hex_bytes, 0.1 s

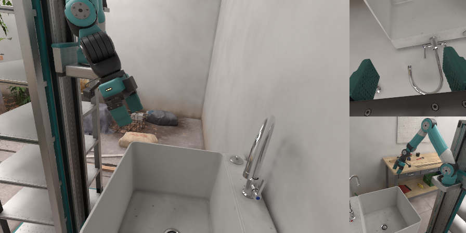R -102 224 520, 47 88 -6, 11 1 99, 94. Camera 1411, 4 39 92, 99 -10 0

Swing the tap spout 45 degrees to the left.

74E7E48E6819766810000
